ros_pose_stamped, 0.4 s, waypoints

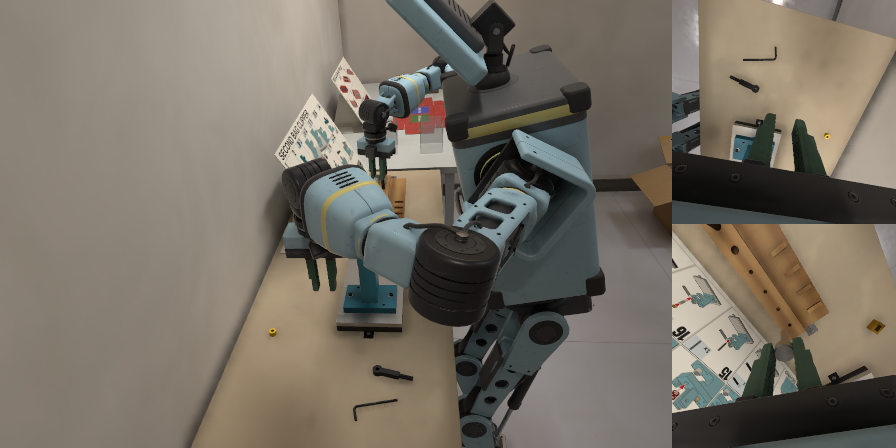R 326 -379 160, 1 0 -100, -93 37 0, 21. L 363 339 291, 0 0 -100, 100 1 0, 21. Base. Camera 174 1039 851, 18 -84 -52, -98 -15 -11
right_pose: {position: {x: 0.3263, y: -0.3786, z: 0.1604}, orientation: {x: -0.560, y: 0.829, z: 0.000, w: 0.003}}
right_gripper: {position: 0.0210}
left_pose: {position: {x: 0.3627, y: 0.3390, z: 0.2913}, orientation: {x: -0.704, y: -0.710, z: 0.000, w: 0.000}}
left_gripper: {position: 0.0205}
base: {forward: 0.0000, left: 0.0000, turn_left: 0.000}

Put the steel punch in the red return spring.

right_pose: {position: {x: 0.3233, y: -0.2376, z: 0.2126}, orientation: {x: -0.617, y: 0.787, z: 0.000, w: 0.001}}
right_gripper: {position: 0.0001}
left_pose: {position: {x: 0.3628, y: 0.3393, z: 0.2914}, orientation: {x: -0.704, y: -0.710, z: 0.000, w: 0.000}}
base: {forward: -0.0001, left: 0.0002, turn_left: 0.000}
